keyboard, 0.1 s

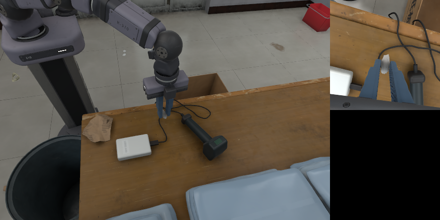R 20 551 415, 0 100 0, 94 0 35, 19. Camera 1357, 3 79 61, 100 -4 0

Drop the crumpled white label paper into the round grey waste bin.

> a20 r4 s5 e1 x2
